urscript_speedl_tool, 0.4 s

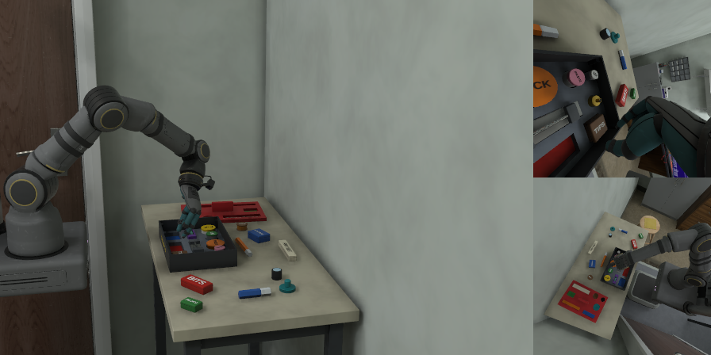R -210 617 1641, -42 90 -14, 41 5 -91, 16, tips 13 19 105, 13 59 106, 6 36 62. Base. Camera 703, 0 28 96, 100 -1 0

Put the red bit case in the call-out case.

speedl(in_tool([-0.025, 0.228, 0.024, -0.25, 0.59, -0.54]), a=5)
rq_move(79)
set_thumb([0.000, -0.051, -0.003])
set_index([0.001, 0.049, -0.003])
set_middle([0.000, 0.000, 0.000])
set_base([0.000, 0.000, 0.000])
